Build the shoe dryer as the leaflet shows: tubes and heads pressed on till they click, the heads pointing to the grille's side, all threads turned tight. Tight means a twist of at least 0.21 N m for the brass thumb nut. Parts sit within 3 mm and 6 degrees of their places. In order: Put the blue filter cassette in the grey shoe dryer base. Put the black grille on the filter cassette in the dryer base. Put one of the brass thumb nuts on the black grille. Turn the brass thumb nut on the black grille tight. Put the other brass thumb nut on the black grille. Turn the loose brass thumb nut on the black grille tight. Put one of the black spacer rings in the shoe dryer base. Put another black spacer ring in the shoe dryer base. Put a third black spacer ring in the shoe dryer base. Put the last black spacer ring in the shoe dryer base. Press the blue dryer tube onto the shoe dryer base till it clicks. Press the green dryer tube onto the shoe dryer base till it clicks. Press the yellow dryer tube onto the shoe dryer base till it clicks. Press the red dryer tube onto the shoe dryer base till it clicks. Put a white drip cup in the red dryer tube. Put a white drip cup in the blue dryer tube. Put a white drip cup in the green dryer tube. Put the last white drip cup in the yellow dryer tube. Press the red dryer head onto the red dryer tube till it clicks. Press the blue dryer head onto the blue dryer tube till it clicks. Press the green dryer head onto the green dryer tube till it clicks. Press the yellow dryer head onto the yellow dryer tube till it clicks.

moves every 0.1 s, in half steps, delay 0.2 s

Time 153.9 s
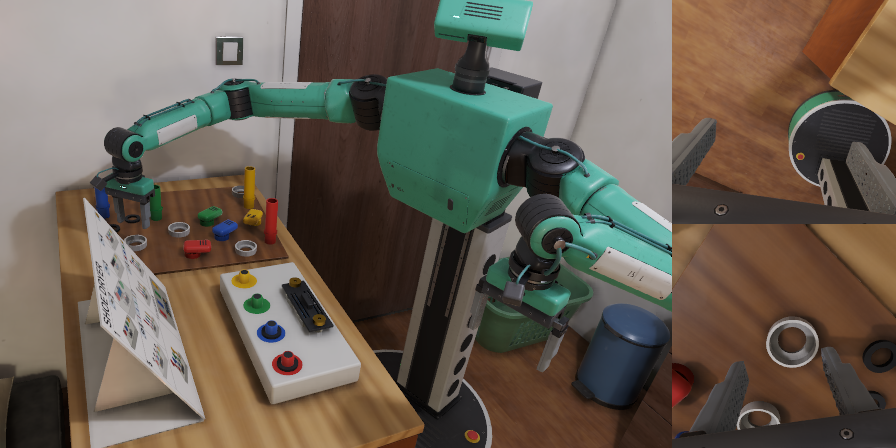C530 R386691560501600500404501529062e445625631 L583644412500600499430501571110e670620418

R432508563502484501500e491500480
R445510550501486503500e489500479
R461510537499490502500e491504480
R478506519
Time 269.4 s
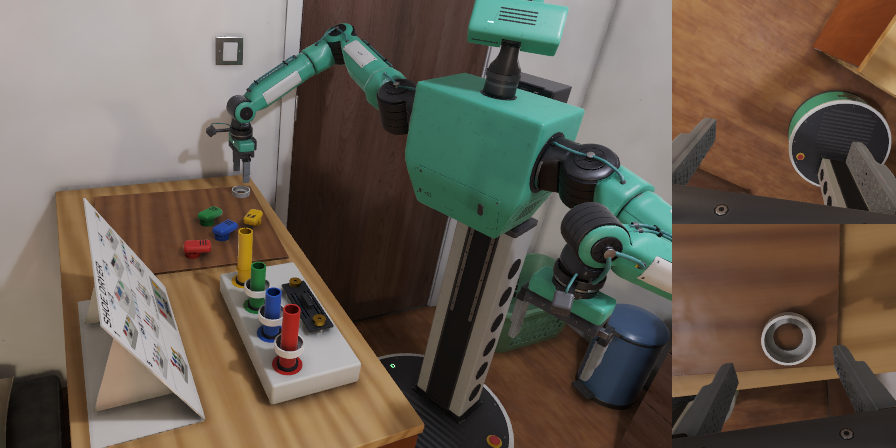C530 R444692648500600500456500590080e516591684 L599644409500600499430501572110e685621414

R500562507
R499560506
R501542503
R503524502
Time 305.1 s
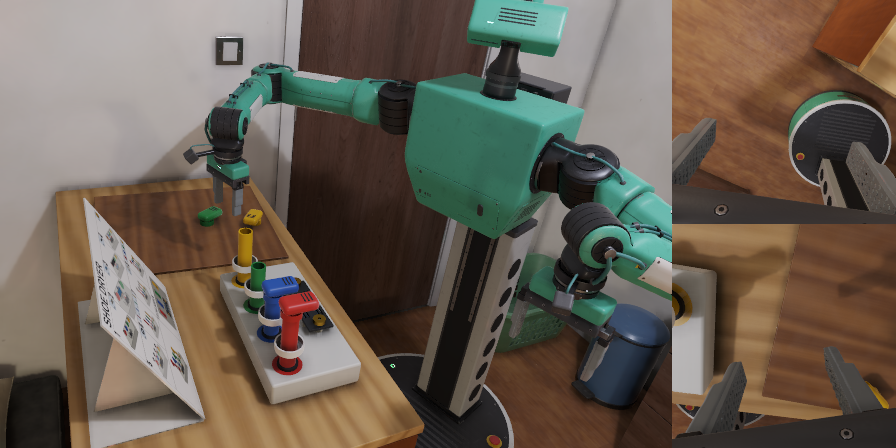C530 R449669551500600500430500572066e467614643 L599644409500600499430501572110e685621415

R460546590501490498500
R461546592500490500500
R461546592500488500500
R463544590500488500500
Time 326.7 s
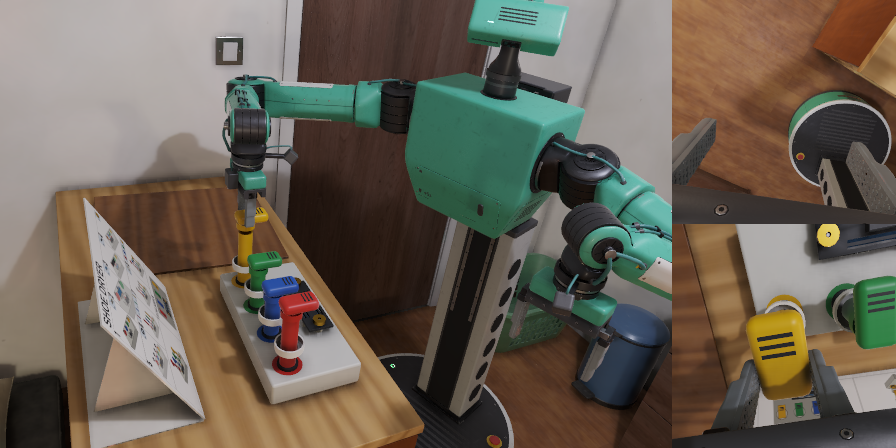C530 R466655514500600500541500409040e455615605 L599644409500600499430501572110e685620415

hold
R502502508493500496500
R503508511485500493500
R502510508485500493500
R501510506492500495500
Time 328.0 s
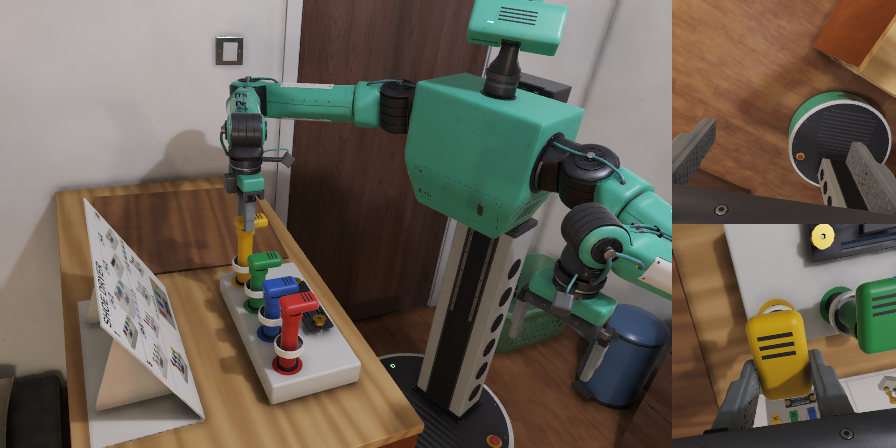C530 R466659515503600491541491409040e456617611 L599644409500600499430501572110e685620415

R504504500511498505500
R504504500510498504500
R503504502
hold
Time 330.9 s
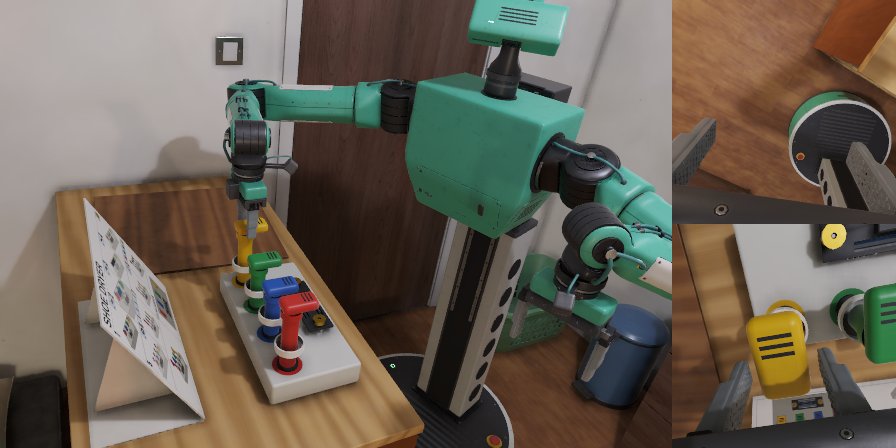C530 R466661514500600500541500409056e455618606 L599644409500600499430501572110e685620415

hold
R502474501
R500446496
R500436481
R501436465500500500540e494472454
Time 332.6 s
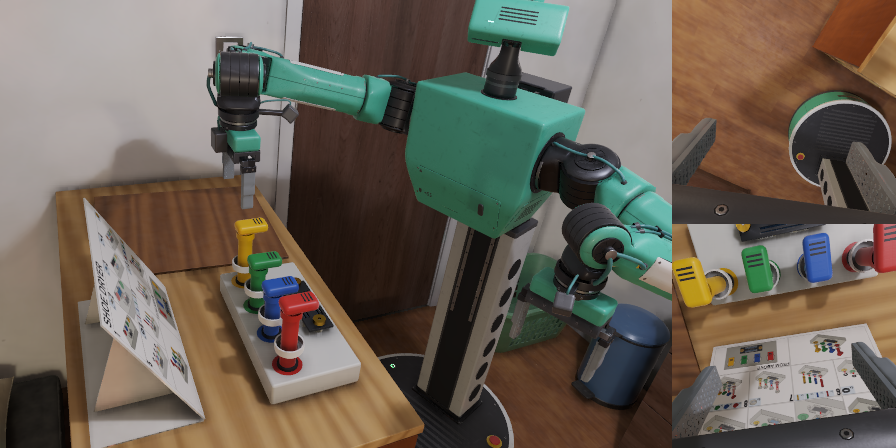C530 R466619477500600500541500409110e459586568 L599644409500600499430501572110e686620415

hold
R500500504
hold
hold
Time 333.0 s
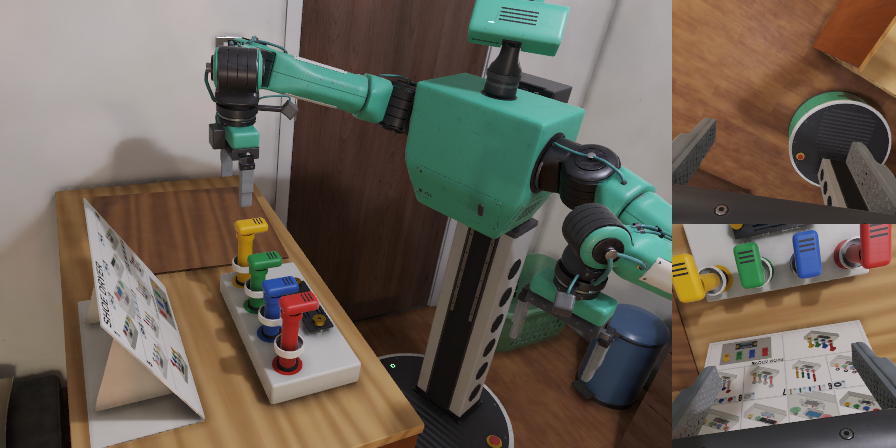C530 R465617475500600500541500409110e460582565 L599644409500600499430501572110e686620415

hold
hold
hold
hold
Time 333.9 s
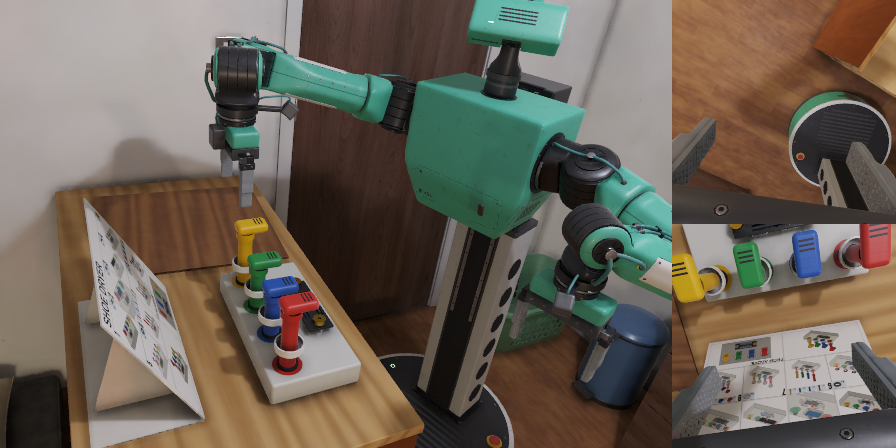C530 R466617475500600500541500409110e460583566 L599644409500600499430500572110e686620415

done
